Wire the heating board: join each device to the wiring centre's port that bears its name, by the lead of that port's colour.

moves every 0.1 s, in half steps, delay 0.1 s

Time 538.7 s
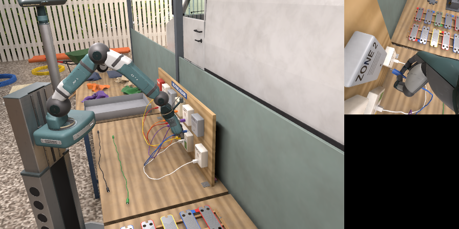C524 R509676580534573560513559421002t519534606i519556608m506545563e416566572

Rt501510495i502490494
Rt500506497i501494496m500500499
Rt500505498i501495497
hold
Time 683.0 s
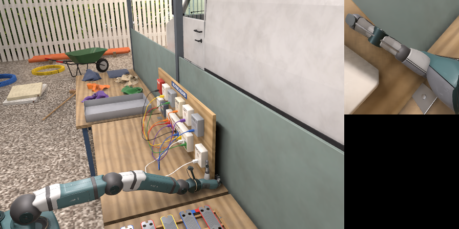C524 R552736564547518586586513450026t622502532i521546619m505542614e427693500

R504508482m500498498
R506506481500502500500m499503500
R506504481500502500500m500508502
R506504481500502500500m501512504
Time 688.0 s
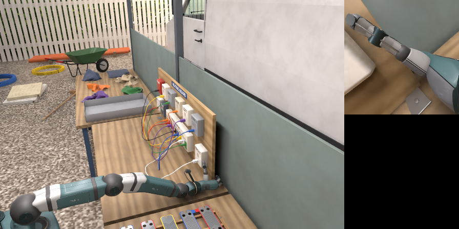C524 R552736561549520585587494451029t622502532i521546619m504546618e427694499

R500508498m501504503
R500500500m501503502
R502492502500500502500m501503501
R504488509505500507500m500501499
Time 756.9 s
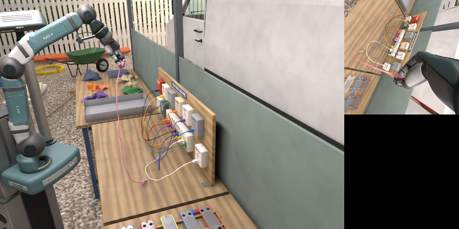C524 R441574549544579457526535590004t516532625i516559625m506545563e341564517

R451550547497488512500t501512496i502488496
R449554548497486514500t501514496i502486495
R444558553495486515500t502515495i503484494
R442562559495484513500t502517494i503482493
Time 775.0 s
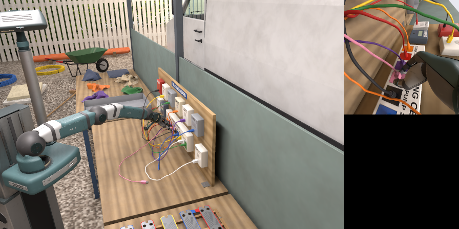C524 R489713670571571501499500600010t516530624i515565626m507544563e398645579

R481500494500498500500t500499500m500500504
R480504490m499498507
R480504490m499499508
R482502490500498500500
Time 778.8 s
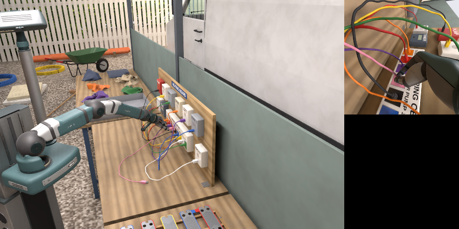C524 R485713669571570502498500600000t516537625i517552625m506545562e397637579

R502502498t501517494i503483493m500500501
Rt500512496i502489496m500499502
R501502496500500500500t499509497i501492497m500499504
R497502497t499510497i500491497m500499504
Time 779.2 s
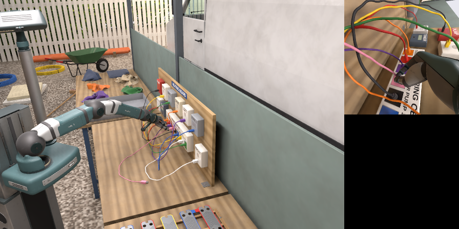C524 R485713669571570502498500600000t517537625i518552626m506545564e397637579

R497502497t500511496i501489496
R499502496t501512496i502488495
Rt501513496i502486495
Rt501514495
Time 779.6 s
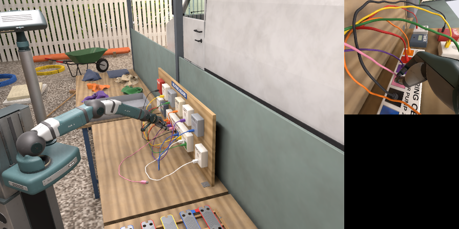C524 R485713669571570502498499600000t515537624i516552626m506544567e397636579

Rt501515495i503484494
Rt502516494i503483493m500500499
R500500498
R498500500t501510496i501491496m500500501
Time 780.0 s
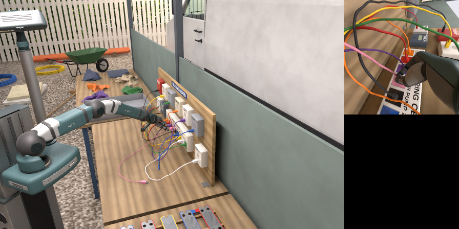C524 R485713669571570502498500600000t516538624i519551626m506544567e397636579

R498498502t499498499i497503499m500499505
Rt499489500i495516500m500500506
R498494500t501487501i497517500m500500506
R497488497t501489501i496515500m500500504
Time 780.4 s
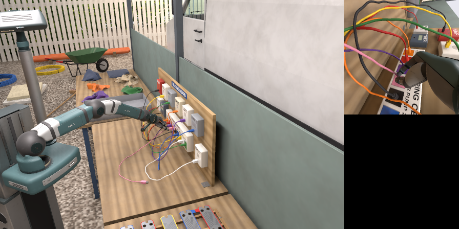C524 R484713669571570502498500600000t514536624i518555625m506543570e397636579

R493482496t500495500i498506500m500500502
R488474497t500499500i499501500
R484464497
R483462494500500502500i500499500
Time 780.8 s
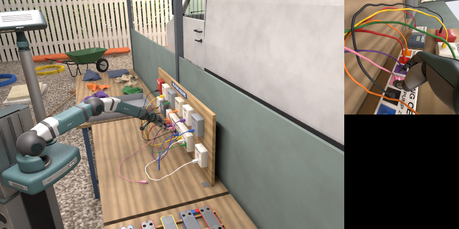C524 R483709668571570502497499600015t515526624i515568625m506544574e396629579

R485466495
R491478496
R497492497500500500500
hold
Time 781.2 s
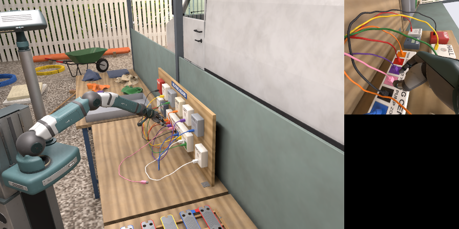C524 R480703668571571503497499600015t515526624i515568626m506544574e394624578

hold
R474482488500498500500
R446466474500496498500
R427456460501494496500
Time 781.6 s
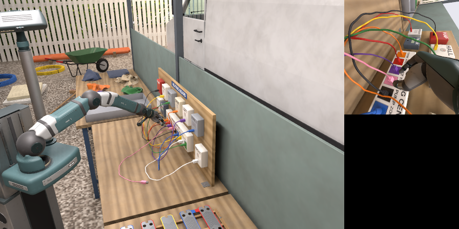C524 R478702667571571503496499600015t515526624i515568626m506544574e393621577

R421460448498494498500
R424466435498496498500
R431474422498498498500
R442482408500500498500
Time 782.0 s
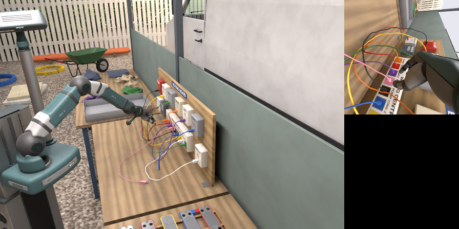C524 R462693656572569506492499600015t515526624i515568626m506544574e385600571

R454490400500504498500
R467496395498506498500
R476500393498508498500
R487504389498510500500
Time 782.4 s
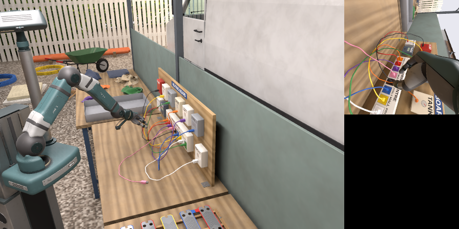C524 R451690634574567505495499600015t515526624i515568626m506544574e378585558

R495506389498512500500
R501510388498514498500
R505512389500516498500
R510512388500518498500
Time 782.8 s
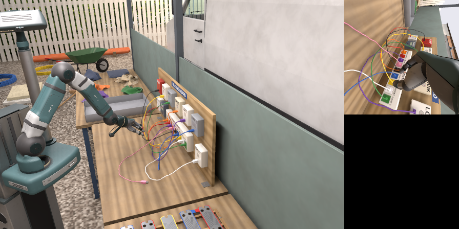C524 R449692613575566499502499600015t515526624i515568626m506544574e377580551

R512512388498518500500
R514512388498520500500
R516514389498520498500
R517514389498522498500
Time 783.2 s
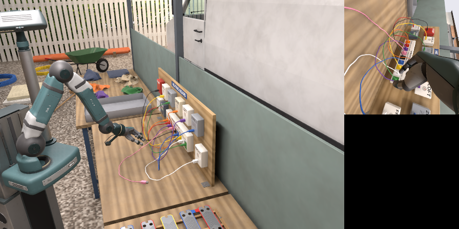C524 R451694587575565488517499599015t515526624i515568626m506544574e379578542

R519516390498522498500
R519516390498524500500
R519516390498524500500
R519516390498524498500
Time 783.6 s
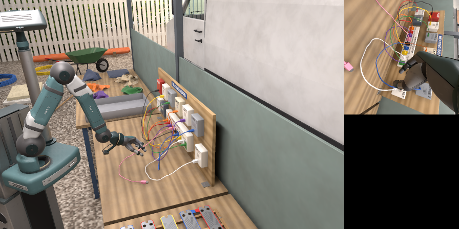C524 R454697568573565477530500595015t515526624i515568626m506544574e382578537

R519516390498526498500
R519516390498526500500
R519516390498526500500
R517518389498526498500
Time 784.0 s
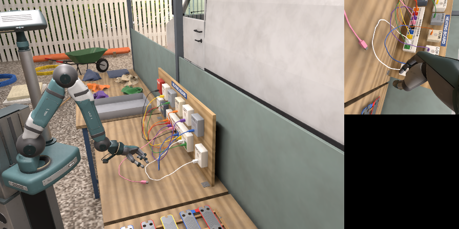C524 R458701545568564464547500588015t515526624i515568626m506544574e387579530

R516518389498526498500
R516518389498526500500
R514518388498526500500
R510518388498526498500
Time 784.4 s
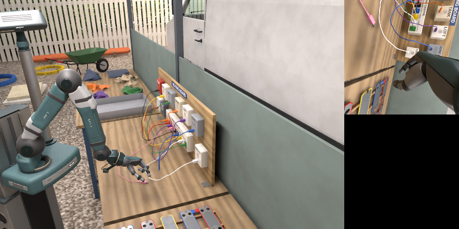C524 R461705519560563450564500577015t515526624i515568626m506544574e395583519

R507518389498526498500
R503518388498526500500
R500518396498524500500
R498512432
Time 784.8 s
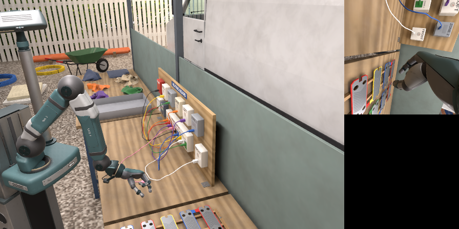C524 R462708499551562441576500565015t515526624i515568626m506544574e398586511

R498504473498506500500
hold
hold
hold
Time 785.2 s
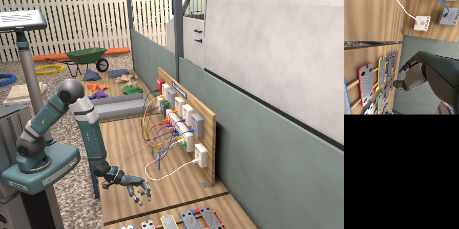C524 R461710490547561437580500560015t515526624i515568626m506544574e399588507

B500500506
B500500517
B500500530
R502500502500500500500 B500500542
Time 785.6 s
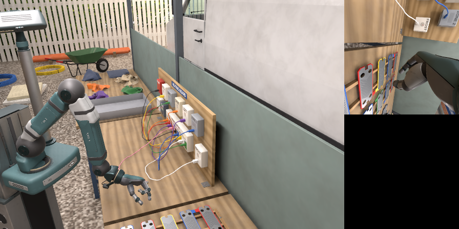C524 R462710493548562438579500562015t515526624i515568626m506544574e399588508

B500500552
B500500561
R500500502 B500500568
B500500574
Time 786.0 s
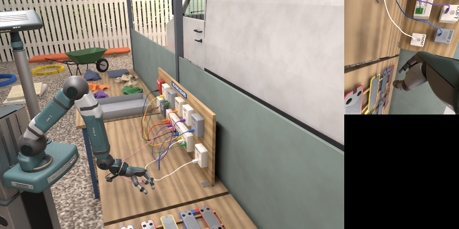C524 R465710513557562446569500572015t515526624i515568626m506544574e401588519

B500500577
B500500579
B500500580
B500500578
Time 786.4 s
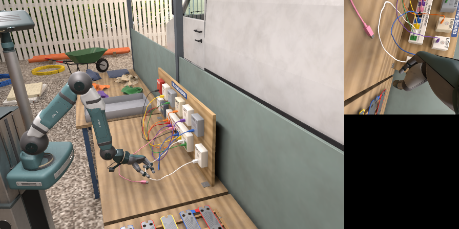C524 R464710544568562460551500586015t515526624i515568626m506544574e400588535

B500500574
B500500567
B500500560
B500500551
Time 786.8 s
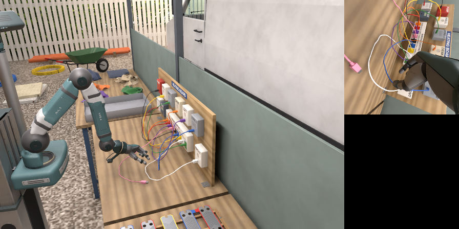C524 R455710576575562477529500596015t515526624i515568626m506544574e394588554

B500500541
B500500529
R500500498 B500500516
R501500496
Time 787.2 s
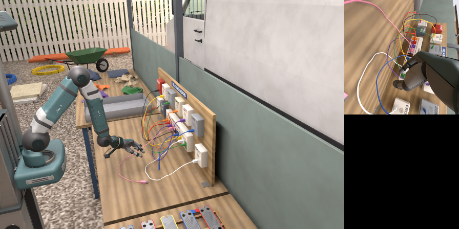C524 R448710589577562485519500598015t515526624i515568626m506544574e391588559

hold
hold
hold
R509508477500506502500
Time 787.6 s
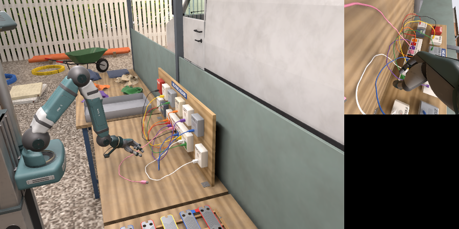C524 R448710590578561486518500598015t515526624i515568626m506544574e391588560

R516518452497512505500
R512534433497516505500
R502546423498516502500
R498544424500516500500
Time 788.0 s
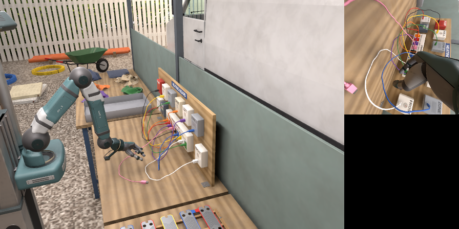C524 R450714581575563480525502597015t515526624i515568626m506544574e395589557

R499536430501516496500
R503534447501512496500
R508534465501508496500
R506522483
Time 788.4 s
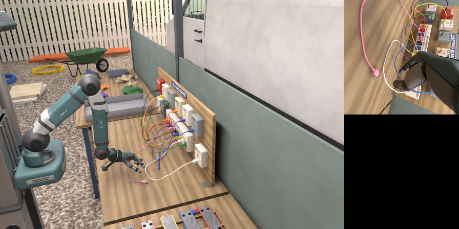C524 R450722567573562472535501594015t515526624i515568626m506544574e404598554

hold
hold
hold
hold
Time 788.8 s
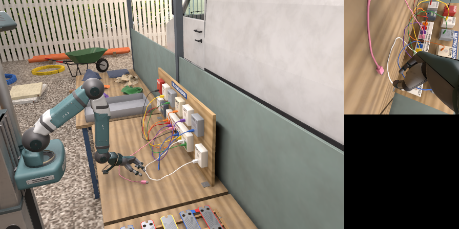C524 R450725565573562471537500593015t515526624i515568626m506544574e407601554

R498520500
R496540501
R497548503
R498544502
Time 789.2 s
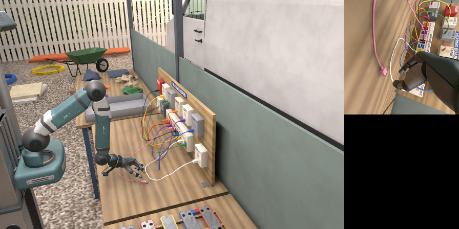C524 R450729565573562471537500593015t515526624i515568626m506544574e409605555

R500538502
R502534500
R502528500
R502524498
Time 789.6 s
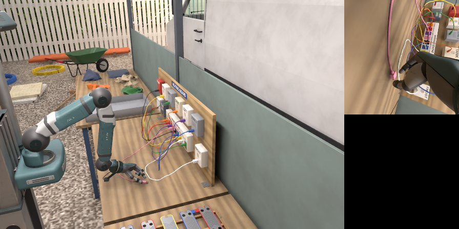C524 R450738565573562471536500593015t515526624i515568626m506544574e413614557

R502514500
hold
hold
hold
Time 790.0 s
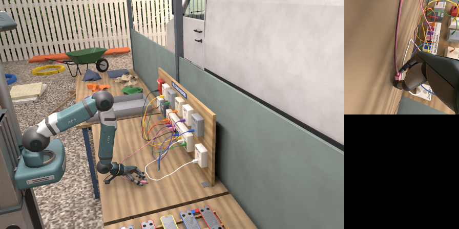C524 R450741565573562471536500593015t515526624i515568626m506544574e415617557

Rt500505500i500494500
hold
Rt500505500i500494500
Rt500505500i501494500
Rt500505500i501494500
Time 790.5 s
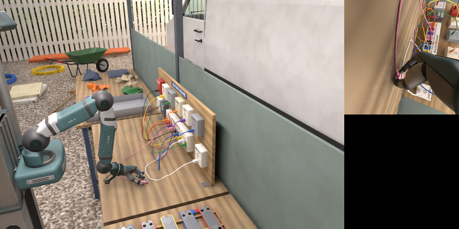C524 R450741565573562471536500593008t515530624i515563626m506544574e415617557

Rt500505500i501494500
Rt501506498i501493498
Rt501513496i502487495m500500497
Rt502518493i503481492
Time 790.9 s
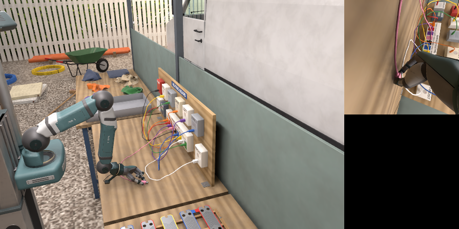C524 R450741565573562471536500593004t515532625i516559626m506544574e415617557

Ri503482492m500500497
R500496500t502520493i504481493m500500497
R500488500m500500497
R498476500i503481493m500500497
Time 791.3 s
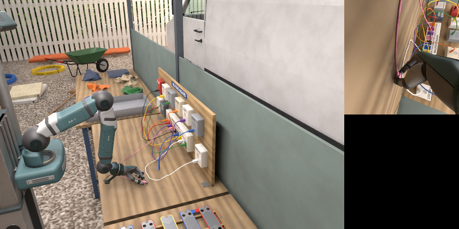C524 R450740565573562471536500593003t515533624i518559626m506544570e414616557

R494464501
R491458502t503518494i500480492m500500497
R491456502500500500500
R494468501500500500500
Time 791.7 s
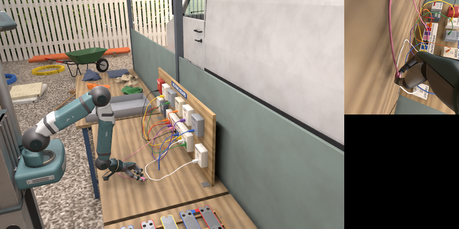C524 R449733566573562472536500593002t514534624i517559626m506544567e410608556

R498484500t504518494m500500497
R500496500
hold
Rm500501498
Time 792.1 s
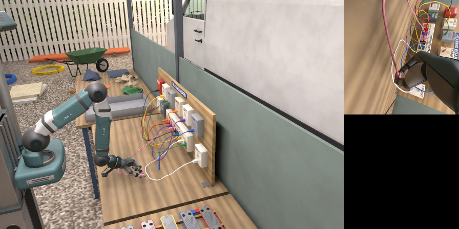C524 R448730566573562472536500593003t515534624i517559626m506544564e409606556

R500482500
R502448500
R508420502
R512412503
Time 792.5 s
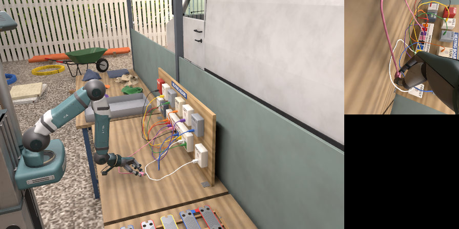C524 R449723566573562472536500593003t516534624i517559626m506545562e403596553

R522414505
R534414505500502500500
R530434504
R516466503
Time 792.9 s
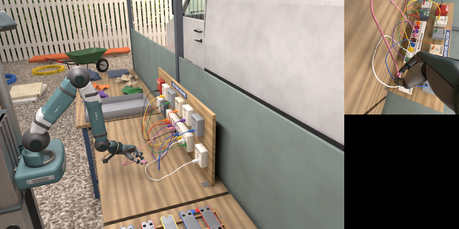C524 R453706567573562471536500593003t516534624i517559626m506545562e392584548

R506492501
hold
hold
Rt504519494 B500500503
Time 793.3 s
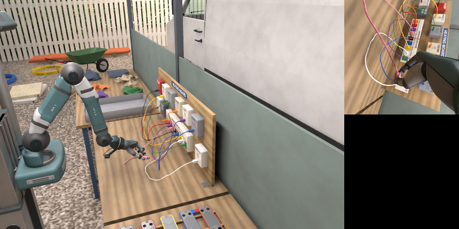C524 R455702567573562471537500593003t516534624i517559626m506545562e389581547

B500500510
B500500521
B500500532
R498500502 B500500543
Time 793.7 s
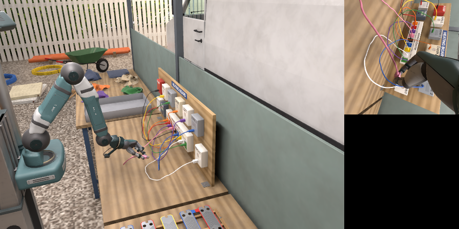C524 R454702571574562473534500594003t517534625i517559626m506545562e388581548

B500500552
R500500502 B500500560
B500500567
B500500573
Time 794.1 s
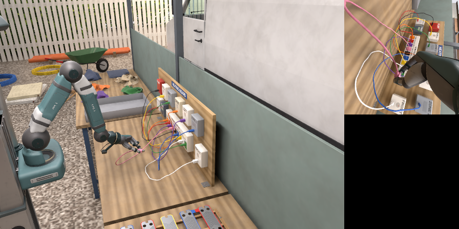C524 R444702592577562486517500598003t517534625i517559626m506545562e382581560

B500500577
B500500580
B500500581
B500500581
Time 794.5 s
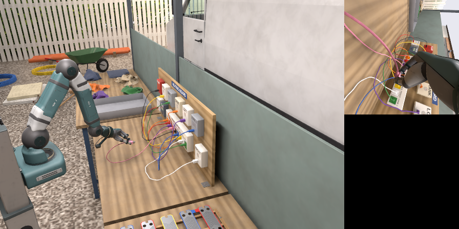C524 R428702614579562502498500600003t517534625i517559626m506545562e375581569

B500500579
B500500577
B500500572
B500500565
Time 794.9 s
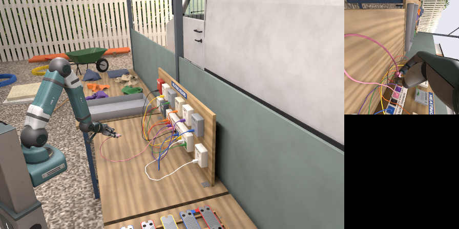C524 R401702637575562522472500596003t517534625i517559626m506545562e360581580

B500500557
B500500549
B500500540
B500500529
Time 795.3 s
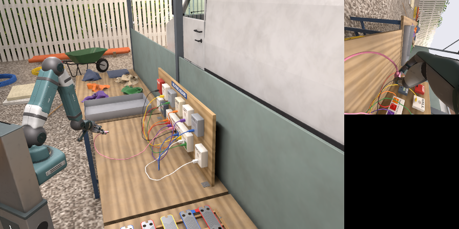C524 R381702647571562534457500590003t517534625i517559626m506545562e351581585

R500500500 B500500518
hold
R502500498 B508500501
B521500499
